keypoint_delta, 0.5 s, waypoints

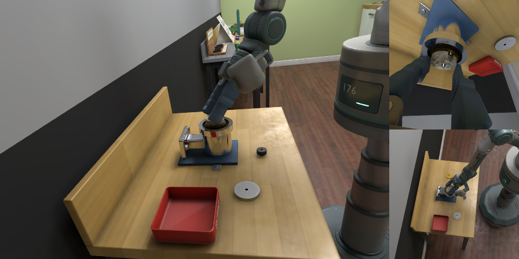R 16 261 573, -58 78 -24, 24 -11 -96, 49. Base. Camera 389, -6 45 89, 99 14 0

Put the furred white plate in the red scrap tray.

R485476435490489503481492513 B500500500
